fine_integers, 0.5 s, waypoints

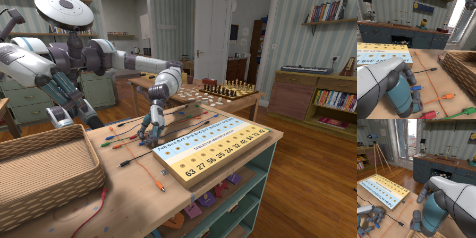R 762 -307 242, 0 48 -88, 100 -1 0, 11, tips 24 36 133, 26 81 135, 8 54 93. L 733 -86 8, -21 -60 -77, -95 30 2, 11, tips 24 -36 133, 26 -80 135, 9 -55 93. Camera 1193 -467 372, -53 74 -41, 82 58 -2
76240,-30709,24236,-19448,-19339,-5002,1108,2426,3607,13316,2619,8072,13489,841,5439,9307,73333,-8567,849,14945,-20318,5151,1119,2445,-3577,13291,2638,-8010,13512,855,-5463,9308

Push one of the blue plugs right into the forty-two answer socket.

76240,-30710,24236,-19448,-19339,-5001,1087,2380,3638,13292,2637,8033,13463,841,5441,9320,73363,-8573,-96,14948,-20321,5159,1102,2423,-3553,13274,2637,-8028,13520,874,-5469,9337
